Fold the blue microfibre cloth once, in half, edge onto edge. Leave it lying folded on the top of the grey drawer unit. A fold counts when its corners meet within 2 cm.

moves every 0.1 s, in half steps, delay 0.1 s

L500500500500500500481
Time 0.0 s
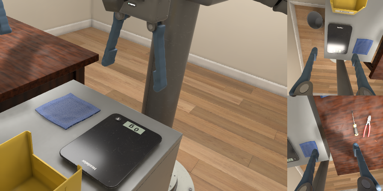C532 R404573428500600500420500560124e395520511 L503569371500600500420500560124e584518355

L487508512
L464522531500500500462
L440538553
L420554569500500500460e409540513
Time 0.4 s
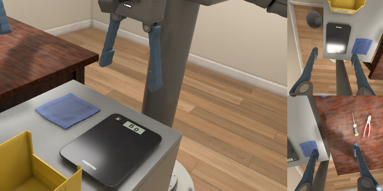C532 R404573428500600500420500560124e395520511 L499572375500600500420500560098e579519355

L413566577500500500470e399552520
L410576580500500500468e397562530
L413586577e405568537
L416594574499500502479e413574545
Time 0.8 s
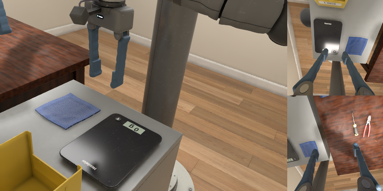C532 R404573428500600500420500560124e395520510 L485583388501600500420501560048e562528359

L426606565e428580551
L436616556e443586557
L452618543e462586556
L466612530e482580551
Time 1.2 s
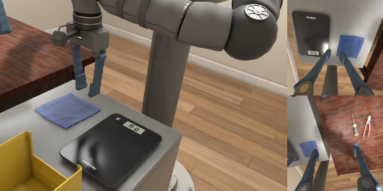C532 R404572428500600500420500560124e395520510 L474601397501600500420501560030e551541368

L480592518
L491566507
L497538503
hold
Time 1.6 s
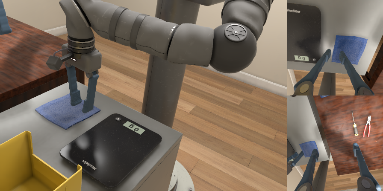C532 R404573428500600500420500560124e395520511 L471613400500600500420500560030e550549373

hold
hold
hold
L503522497
L506544496
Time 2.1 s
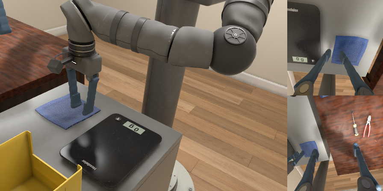C532 R404572428500600500420500560124e395520511 L471614400500600500420500560030e551550374

L508554497
L505546498500500500490
L500528500
L497516503500500500480
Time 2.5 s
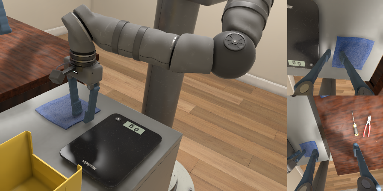C532 R404573428500600500420500560124e395520511 L472622399500600500420500560030e552553376

L496512505
L494512504500500500471
L494508504
L496508505
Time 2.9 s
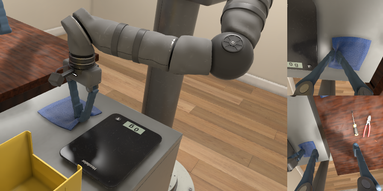C532 R404572429500600500420500560124e395520511 L471622400499600500420499560002e551554376

hold
L497504503
L493482506
L489458511499500497500
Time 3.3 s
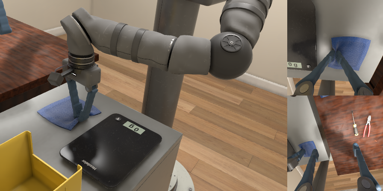C532 R404572428500600500420500560124e395520511 L471622400499600500420500560002e551553377

L478438517495500491500
L466432525490500483500
L454444533486500477500
L448458537484500476500
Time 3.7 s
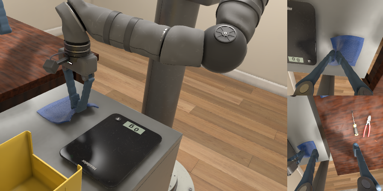C532 R404572428500600500420500560124e395520511 L467613403504600497420505560002e540546377

L460476529486500481500e412466538
L476488516
hold
L497498501
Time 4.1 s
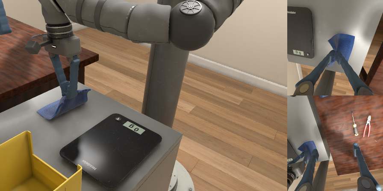C532 R404573428500600500420500560124e395520510 L461609408514598490421518559002e528542382

hold
hold
L483510510493500491500
L468520521488500482500
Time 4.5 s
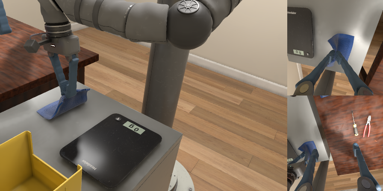C532 R404572428500600500420500560124e394520511 L460610408515598489421518559002e527542382

L458534530483502478500
L461542527482502480500
L473542519486502486500
L482536512
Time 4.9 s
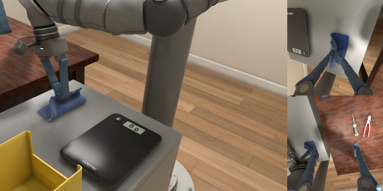C532 R404573428500600500420500560124e395520510 L454616412527594481425533557002e514541396

L491522505
L497512503
hold
hold
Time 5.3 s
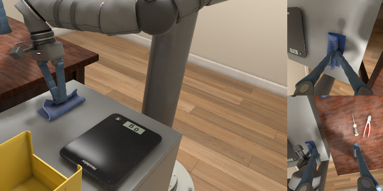C532 R404572428500600500420500560124e394520511 L453619413527594479425534557002e513542399

hold
L499500502500500500528
L497498501500500500533
L497496503
L497488503502500501540
L494466504506500507521
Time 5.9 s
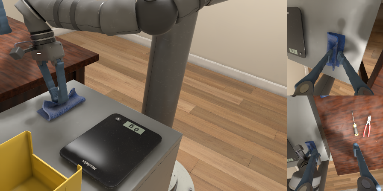C532 R404573428500600500420500560124e395520511 L453618413527594479425534557042e512542399

L494440504511500515540
L498408499518500525540
L505384498524500531540e569470405
L512374492527500535534e583474402
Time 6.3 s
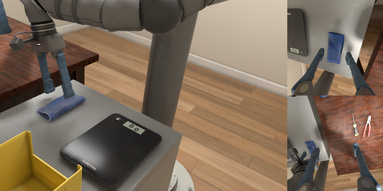C532 R404573428500600500420500560124e395520511 L452608414518597485423523559096e518538388

L515382489527500535500
L513416488520500525500
hold
hold
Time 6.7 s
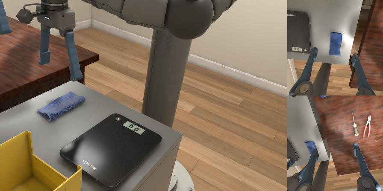C532 R404572428500600500420500560124e394520511 L454591412500600499421501561124e529535377

hold
hold
L500500500
hold
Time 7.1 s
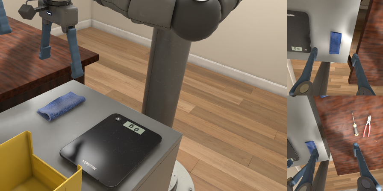C532 R404573428500600500420500560124e395520511 L454590412500600500421500561124e529535377

hold
hold
hold
hold
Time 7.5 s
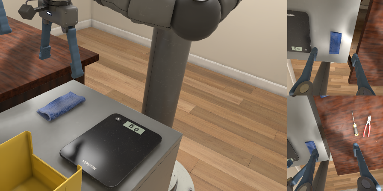C532 R404573428500600500420500560124e395520511 L454590412500600500421500561124e529535377

hold
hold
hold
hold
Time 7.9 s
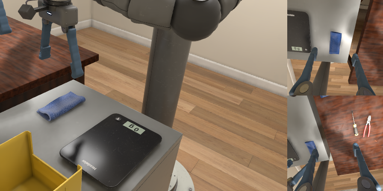C532 R404572428500600500420500560124e395520511 L454590412500600500421500561124e529535377

done
